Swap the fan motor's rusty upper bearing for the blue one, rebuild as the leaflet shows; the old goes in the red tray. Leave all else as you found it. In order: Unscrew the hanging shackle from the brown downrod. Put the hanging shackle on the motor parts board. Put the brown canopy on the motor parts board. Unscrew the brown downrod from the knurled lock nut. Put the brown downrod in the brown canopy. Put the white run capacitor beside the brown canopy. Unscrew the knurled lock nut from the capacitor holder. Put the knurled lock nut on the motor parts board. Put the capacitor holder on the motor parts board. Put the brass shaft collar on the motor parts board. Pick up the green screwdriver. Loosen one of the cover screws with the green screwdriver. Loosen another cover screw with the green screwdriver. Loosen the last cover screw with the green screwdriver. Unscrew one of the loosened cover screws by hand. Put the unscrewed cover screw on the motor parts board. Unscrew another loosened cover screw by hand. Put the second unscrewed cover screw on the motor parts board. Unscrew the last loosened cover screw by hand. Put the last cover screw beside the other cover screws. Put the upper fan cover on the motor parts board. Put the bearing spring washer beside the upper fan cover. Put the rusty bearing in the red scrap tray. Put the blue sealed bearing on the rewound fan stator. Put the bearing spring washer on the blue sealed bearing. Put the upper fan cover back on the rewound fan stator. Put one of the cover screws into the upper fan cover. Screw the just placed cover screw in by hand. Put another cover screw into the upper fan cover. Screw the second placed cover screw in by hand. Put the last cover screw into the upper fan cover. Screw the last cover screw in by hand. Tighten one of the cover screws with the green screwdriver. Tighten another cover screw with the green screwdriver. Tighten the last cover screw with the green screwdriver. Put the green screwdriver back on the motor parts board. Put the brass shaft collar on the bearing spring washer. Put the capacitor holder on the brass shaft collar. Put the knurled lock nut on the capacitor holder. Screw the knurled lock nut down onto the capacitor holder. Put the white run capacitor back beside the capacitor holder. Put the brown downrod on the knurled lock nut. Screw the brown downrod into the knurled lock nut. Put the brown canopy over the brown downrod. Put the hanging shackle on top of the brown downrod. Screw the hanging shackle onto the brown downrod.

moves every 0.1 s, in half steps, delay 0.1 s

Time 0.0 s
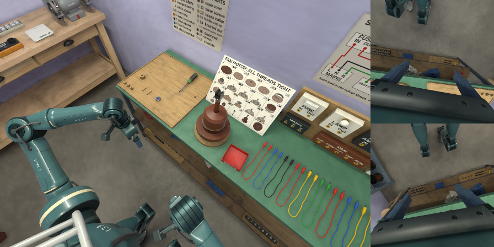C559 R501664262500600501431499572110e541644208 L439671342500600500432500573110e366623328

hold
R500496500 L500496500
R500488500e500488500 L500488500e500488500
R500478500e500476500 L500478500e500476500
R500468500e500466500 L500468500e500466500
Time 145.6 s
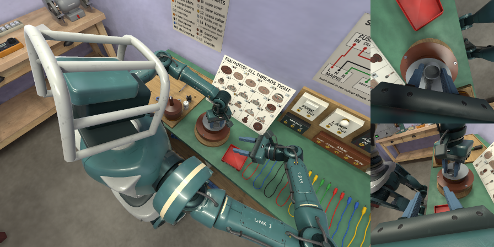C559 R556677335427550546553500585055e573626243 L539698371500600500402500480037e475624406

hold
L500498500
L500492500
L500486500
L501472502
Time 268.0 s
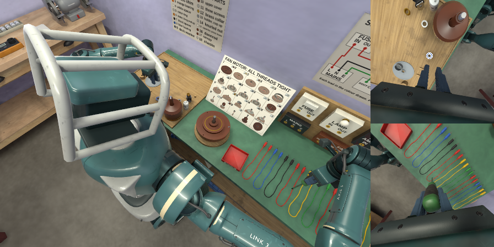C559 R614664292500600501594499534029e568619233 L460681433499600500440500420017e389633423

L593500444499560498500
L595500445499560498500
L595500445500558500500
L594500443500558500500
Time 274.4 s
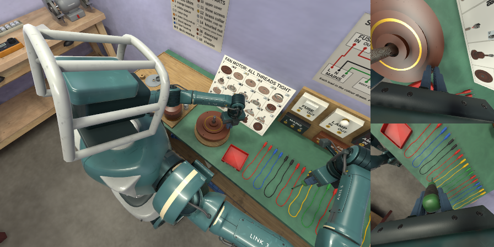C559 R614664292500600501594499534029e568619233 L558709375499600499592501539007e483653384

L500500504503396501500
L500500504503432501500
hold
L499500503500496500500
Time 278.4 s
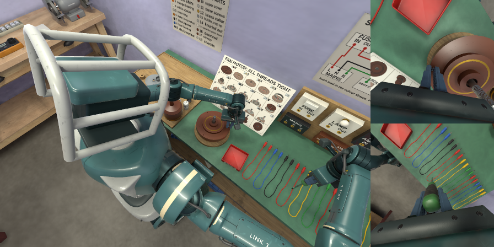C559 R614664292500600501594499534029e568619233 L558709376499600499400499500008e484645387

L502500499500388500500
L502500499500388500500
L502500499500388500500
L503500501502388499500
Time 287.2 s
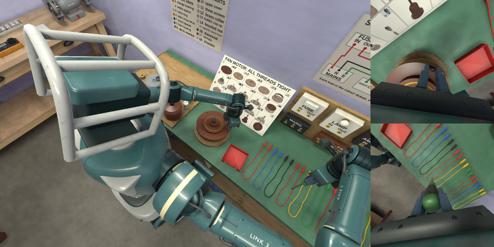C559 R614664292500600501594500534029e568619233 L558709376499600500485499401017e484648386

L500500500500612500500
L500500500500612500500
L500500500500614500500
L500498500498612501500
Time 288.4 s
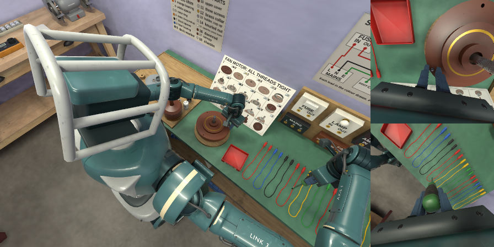C559 R614664292500600501594500534029e568619233 L558709376500600500453500588017e485644388

L500500500500520500500
L500500500500436500500
L501500502500396500497
L500500500500388500500
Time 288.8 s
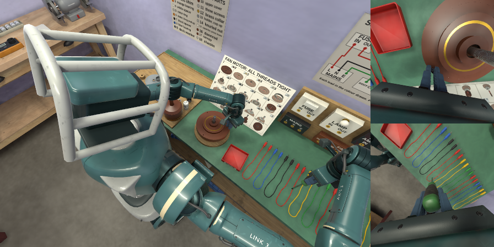C559 R614664292500600501594499534029e568619233 L558709376499600499434500575008e485644387

L500500500500388500500
L500500500500388500500
L500500500500386500500e498512496
L500500500500388500500
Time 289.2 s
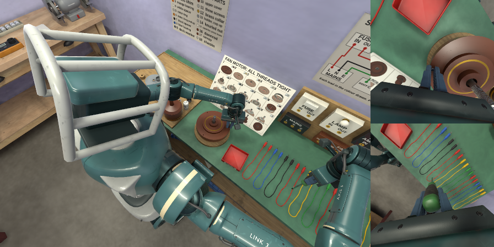C559 R614664292500600501594499534029e568619233 L558709376499600499400499501008e484645387

L500500500500386500500
L503500501500388500500
L503500501500386500500
L503500501502386499500
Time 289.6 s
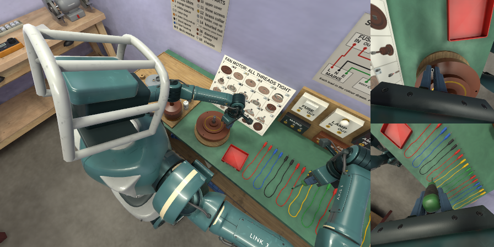C559 R614664292500600501594499534029e568619233 L558709376499600499441499420008e484646387

L503500501502386499500
L503500501500388500500
L503500501500388500500
L503500501502388499500
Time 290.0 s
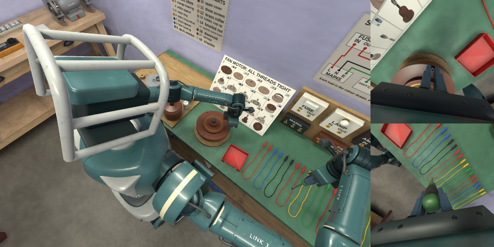C559 R614664292500600501594499534029e568619233 L558709376498600499509499400008e484647386

L503500501502388499500e495514496
L503500501502386499500
L504500503502386499500
L502500504502388499500
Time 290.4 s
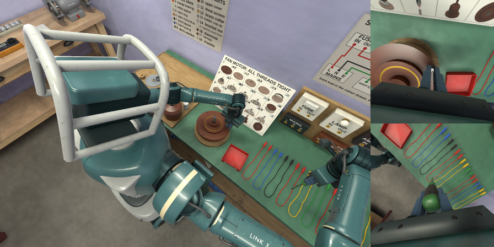C559 R614664292500600501594499534029e568619233 L558709375499600499586501448008e484650385

L502500504502388499500
L502500504502386499500
L502500504502388499500
L502500504502388499500
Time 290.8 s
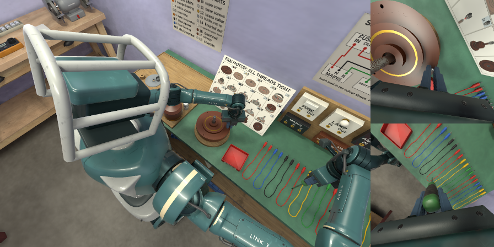C559 R614664292500600501594499534029e568619233 L558709375499600499598501519008e484651384

L502500504500388500500
L501500502500394500500
L501500502502432499500
hold
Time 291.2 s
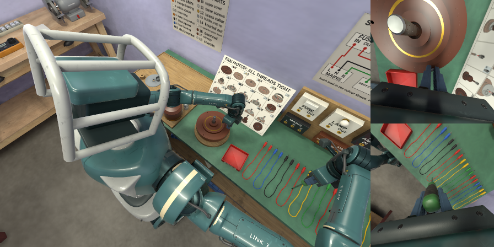C559 R614664292500600501594499534029e568619233 L558709375499600499563501578008e483653383

hold
L501500502500500500500
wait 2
L501500502500548500509
L501500502500594500500e498498501
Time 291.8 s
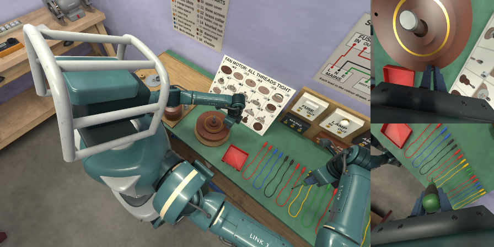C559 R614664292500600501594499534029e568619233 L558709376499600499571501570011e484652384

L501500502500612500500
L499500498500612500500
L500500500500610500500
L500500500500612500500
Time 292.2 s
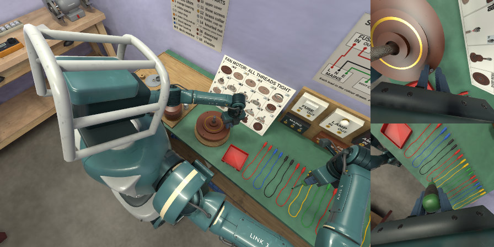C559 R614664292500600501594500534029e568619233 L558709376499600499600501506017e484651384

L500500500500614500500
L500498500499612498500
L500498500499614498500
L500500500500612500500
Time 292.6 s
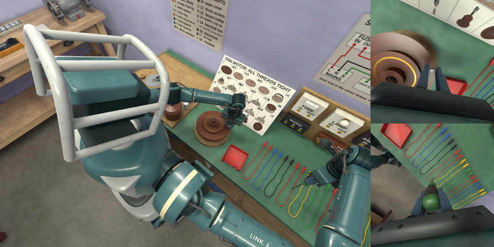C559 R614664292500600501594500534029e568619233 L558709376499600499571500430017e484649386

L500500500500614500500
L500500500500610500500
L498500501500610500500
L498500501500612500500
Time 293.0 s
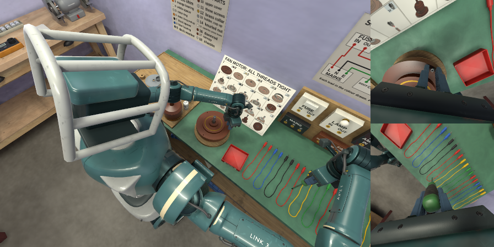C559 R614664292500600501594500534029e568619233 L558709376499600500495500400017e484647387

L500500500500612500500
L502500499500612500500e501500497
L500500500500612500500
L500500500500612500500
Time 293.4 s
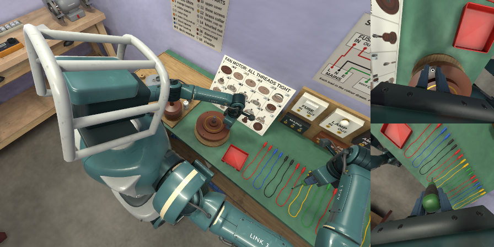C559 R614664292500600501594499534029e568618233 L558709376499600500417499445017e484646387

L501500502500614500500
L500500500498612501500
L500500500500612500500
L500500500500612500500
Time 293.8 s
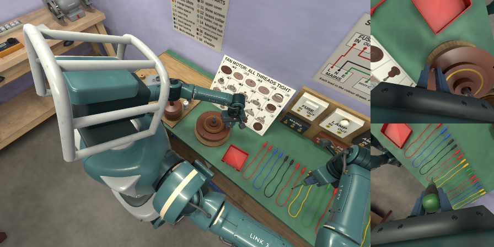C559 R614664292500600501594500534029e568619233 L558709376500600500403500525017e484644387

L500500500500612500500
L500500500500610500500
L498500501500612500500
L500500500500598500490
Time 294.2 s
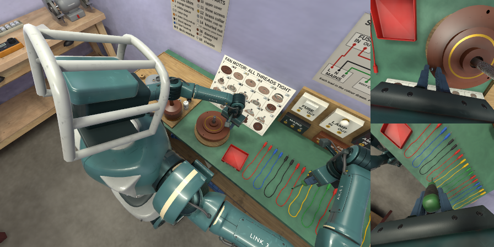C559 R614664292500600501594500534029e568619233 L558709376500600499444500583017e485643388

L500500500500522500500
L501498497500436500500
L498498501500394500497e500510500
L500498500500386500500
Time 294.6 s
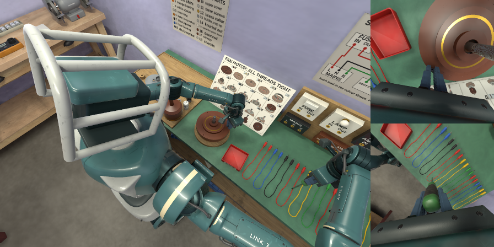C559 R614664292500600501594500534029e568619233 L558709376499600500442500581008e485644388

L500498500500388500500
L500498500500388500500
L500498500500386500500
L500498500500388500500
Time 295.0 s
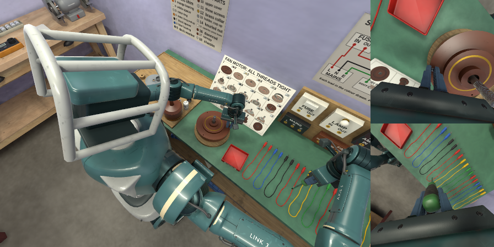C559 R614664292500600501594500534029e568619233 L558709376499600499401499511008e484645387

L502498499500386500500
L502498499500388500500
L502498499500388500500
L503500501500388500500e497512495
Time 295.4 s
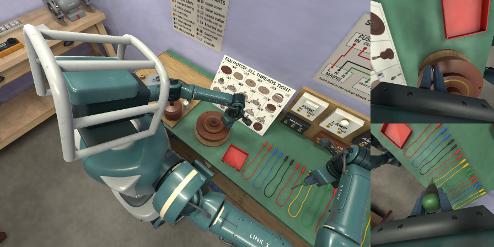C559 R614664292500600501594499534029e568619233 L558709376499600499425499434008e484646387

L503500501502386499500
L503498501502388499500
L503498501502388499500
L503500501501388497500
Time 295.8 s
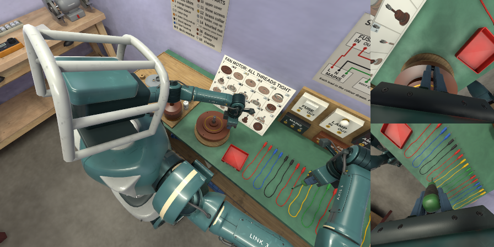C559 R614664292500600501594499534029e568619233 L557709376498600499499499400008e484648386

L504500503501388497500
L504500503500388500500
L504500503500388500500
L504500503502386499500
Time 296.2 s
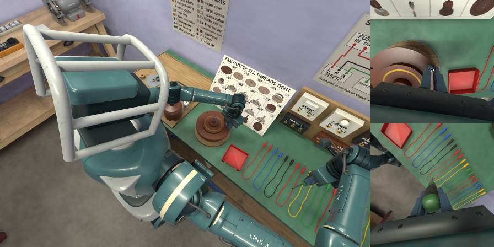C559 R614664292500600501594499534029e568619233 L557709375499600499580500440008e484649385

L502500504502386499500
L502500504502386499500
L502500504502388499500e498514492
L501500502500388500500
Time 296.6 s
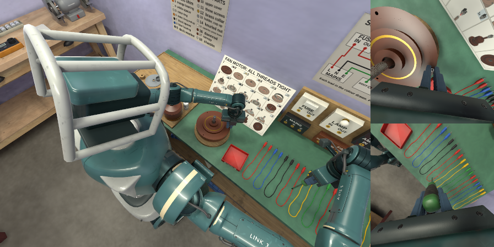C559 R614664292500600501594499534029e568619233 L558709375499600499598501519008e484651384

L501500502500388500500
L501500502500394500500
L499498503502432499500
hold
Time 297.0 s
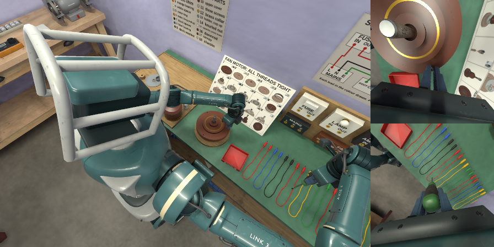C559 R614664292500600501594500534029e568619233 L558709376499600499563501578008e483653384

L501496502500496500500
L500496500
hold
hold
